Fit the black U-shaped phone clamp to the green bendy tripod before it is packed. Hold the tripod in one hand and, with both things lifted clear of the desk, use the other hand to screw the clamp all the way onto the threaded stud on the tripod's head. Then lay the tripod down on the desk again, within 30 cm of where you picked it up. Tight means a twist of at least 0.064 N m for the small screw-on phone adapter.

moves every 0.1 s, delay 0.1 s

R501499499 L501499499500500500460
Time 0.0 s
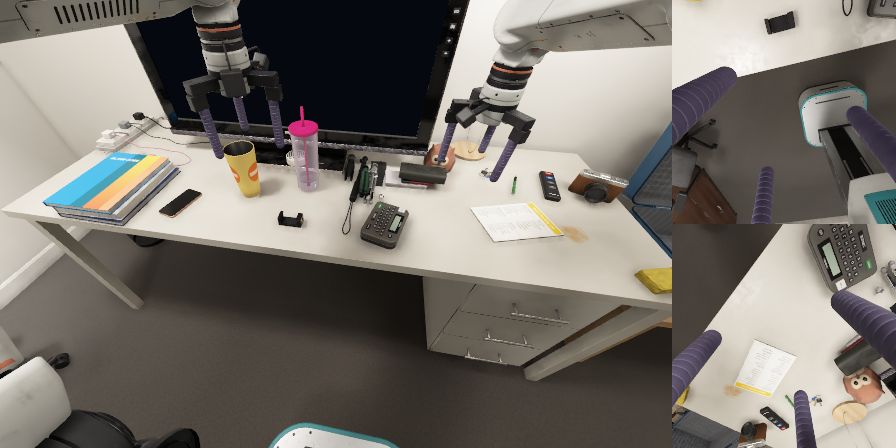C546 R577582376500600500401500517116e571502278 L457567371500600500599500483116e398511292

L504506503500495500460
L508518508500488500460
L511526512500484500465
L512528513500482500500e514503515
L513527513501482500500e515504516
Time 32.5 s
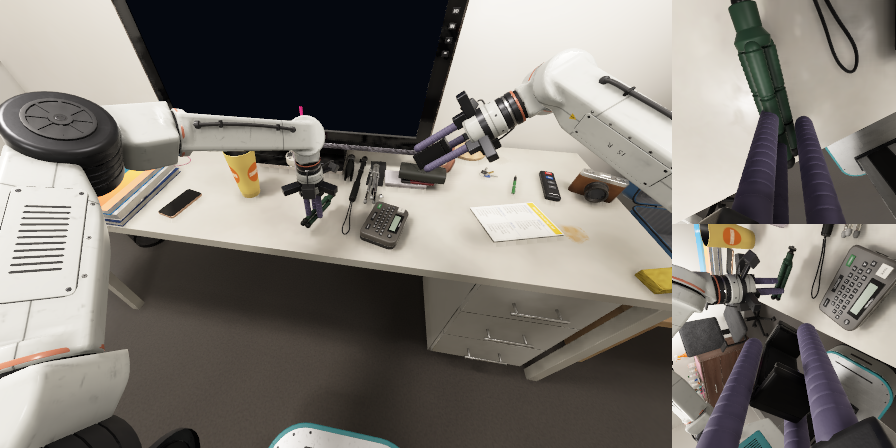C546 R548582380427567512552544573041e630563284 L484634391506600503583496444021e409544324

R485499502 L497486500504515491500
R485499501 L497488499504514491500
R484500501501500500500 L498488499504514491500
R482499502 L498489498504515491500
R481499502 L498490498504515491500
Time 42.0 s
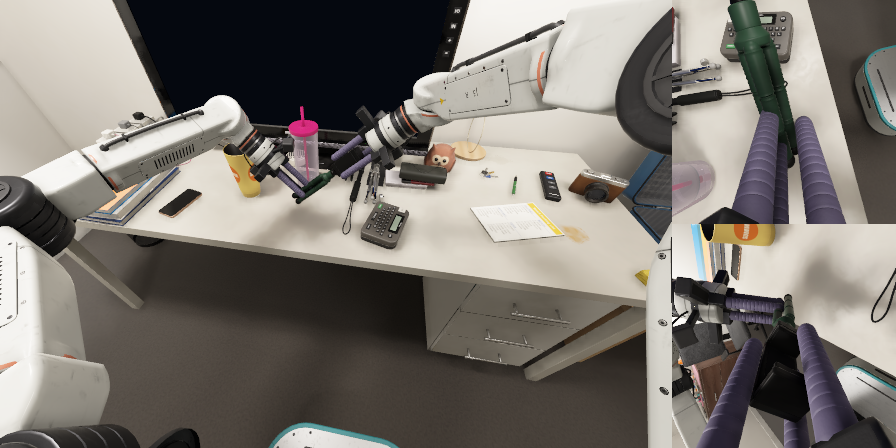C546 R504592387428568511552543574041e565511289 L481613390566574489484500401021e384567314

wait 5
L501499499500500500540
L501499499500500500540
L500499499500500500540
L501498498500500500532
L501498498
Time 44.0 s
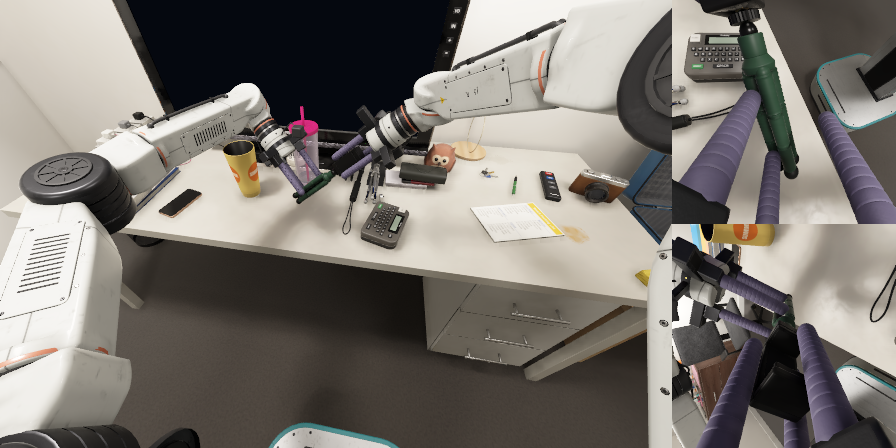C546 R504592387428569511552543574041e565510289 L485609388557567453461472413064e408565328

L516496492491508502500
L517498491495506501500
L511499493
L504498496499501500500
hold
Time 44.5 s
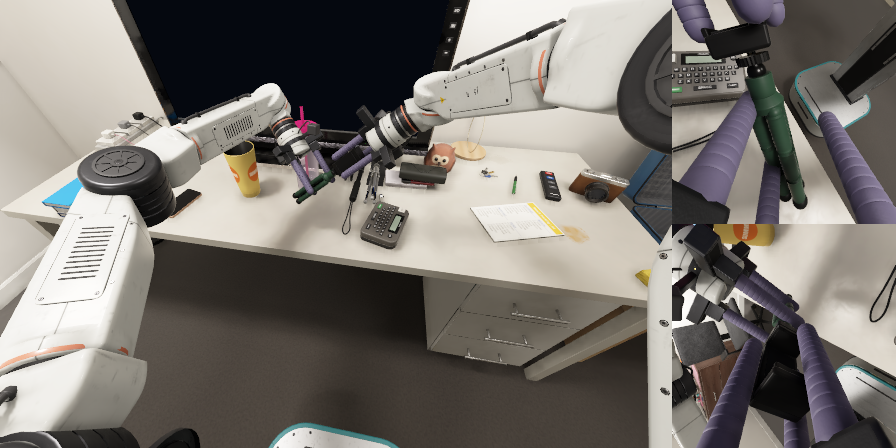C546 R504592387428569511552543574041e564510289 L491608385551563441453463420064e419565332

hold
hold
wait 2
L501499497
hold
hold
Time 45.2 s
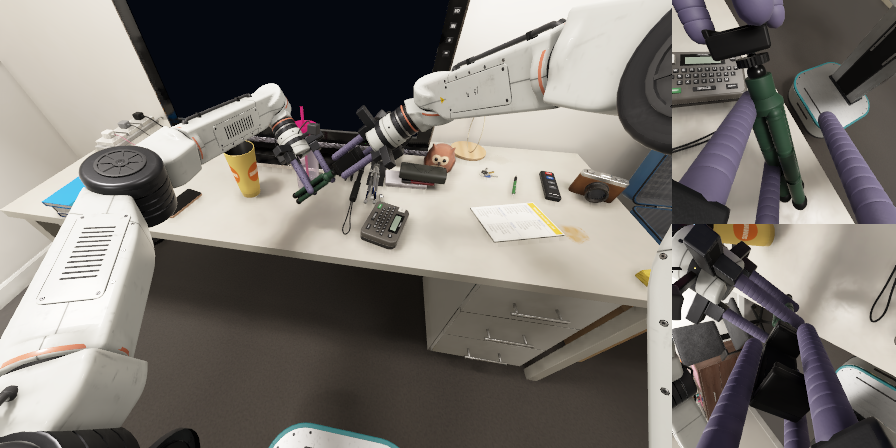C546 R504592387428569511552543574041e565510289 L491608385551563441453463420064e419565332

hold
L501499499500500500471
hold
hold
hold
hold
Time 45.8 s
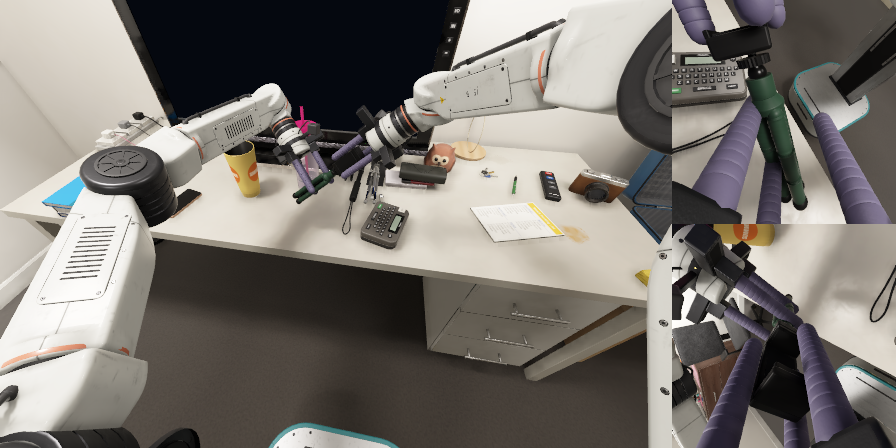C546 R503592387428569511552543574041e565511289 L491608385551563441453463420043e419565332

hold
hold
L500498497500500500491
hold
hold
L501499498
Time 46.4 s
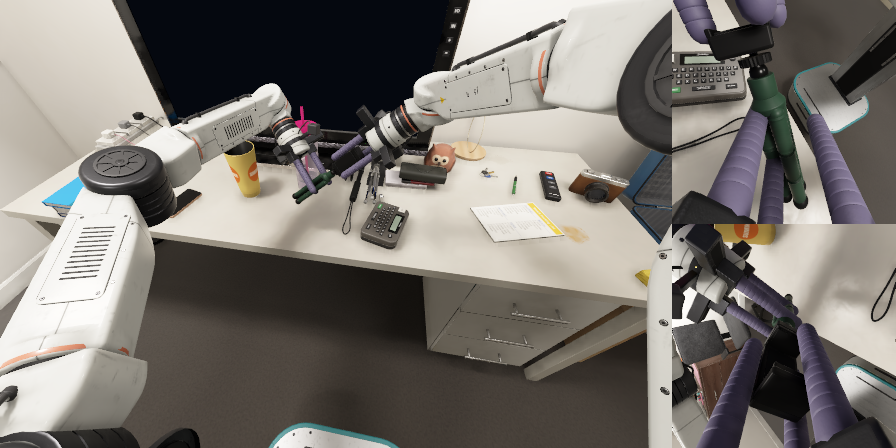C546 R503592387428568510552543574040e565511289 L491608385551563441453462420043e419565332

hold
hold
R501499499500501500526
hold
hold
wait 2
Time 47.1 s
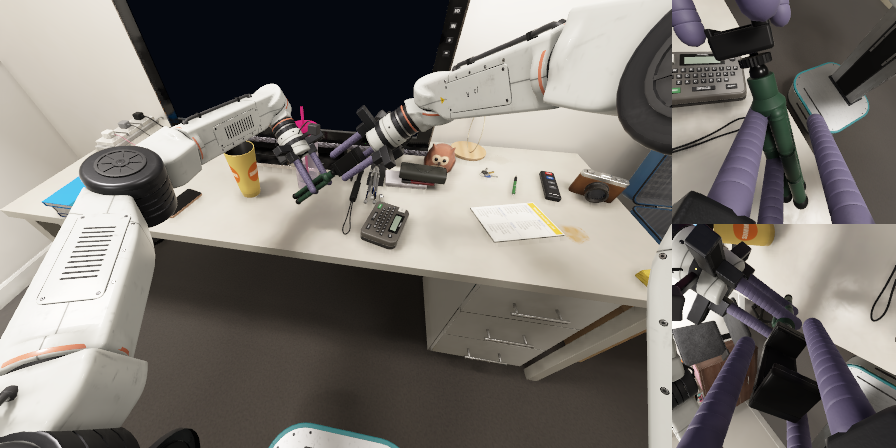C546 R504592387428568511552544573067e565511289 L491608385551563441453463420043e419565332

hold
R501499499502498500500
R501499499513488498500e518508506
R501500498526476496500e536513508
R502499498531470495500e536515509
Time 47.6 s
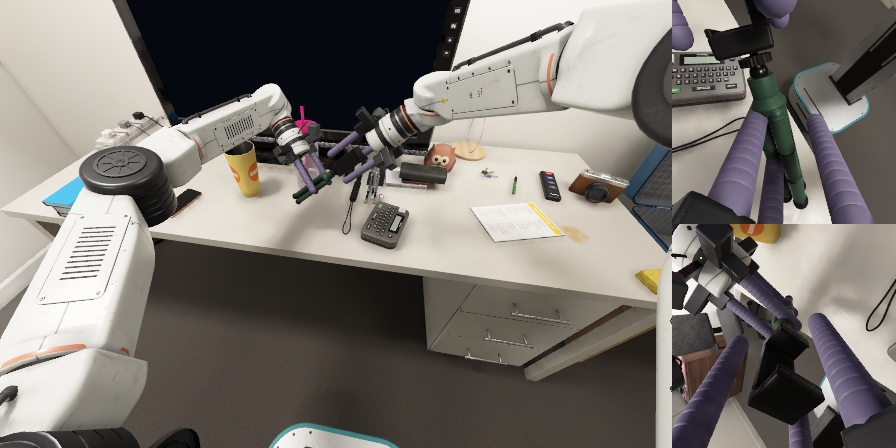C546 R504592387428569511538526589067e573512290 L491608385551563441453463420043e419565332

R502499499532470495500
R500499499532470496500
R499499498532469495500
R501499499533469495500
R501499499533469495500
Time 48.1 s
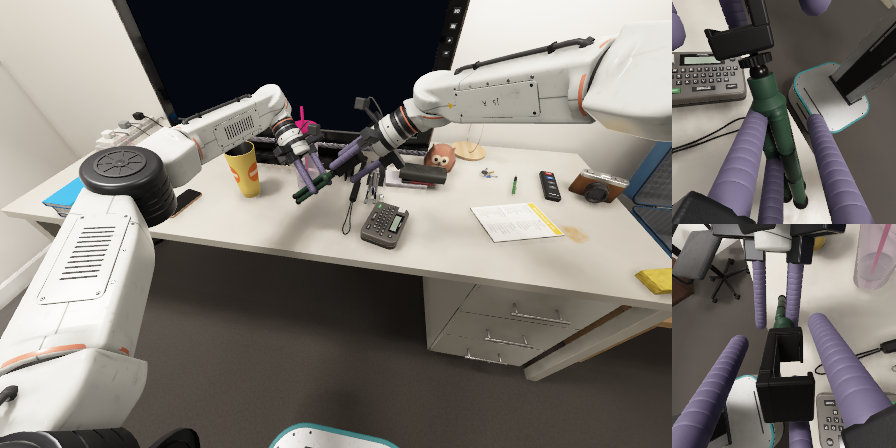C546 R504592387428569511480465591067e583517292 L491608385551563441453463420043e419565332

R502500499532469495500
R501500500533469495500
R501499500534468496500
R500499499534468495500
R500499499534468495500
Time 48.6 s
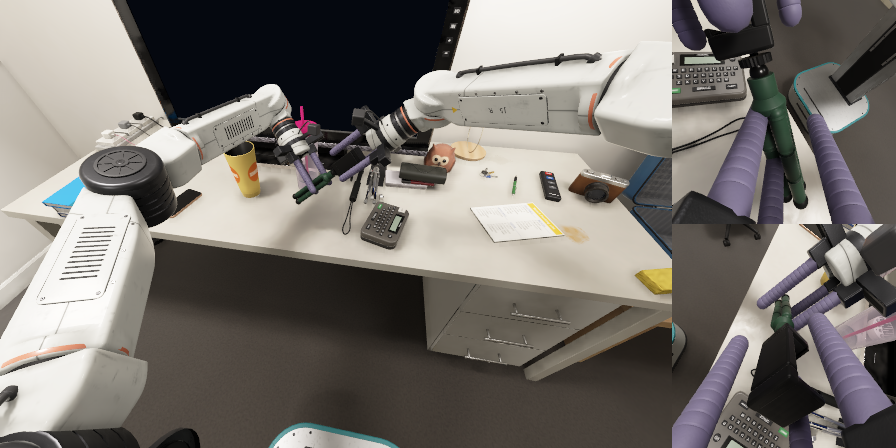C546 R504593387428569511436428527067e590523294 L491608385551563441453463420043e419565332

R500499499534467495500
R501499499534467495500
R501499499535468495500
R500499499535468495500
R499498499534468495500
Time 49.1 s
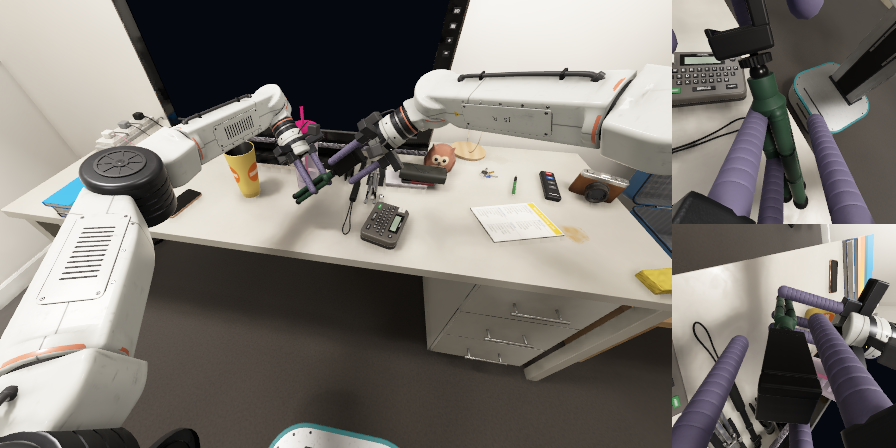C546 R503593388428568511440447440067e597530296 L491608385551563441453463420043e419565332

R499499499534468495500
R500499499534468495500
R500498499534467495500
R500498499534468495500
R499499498534468495500
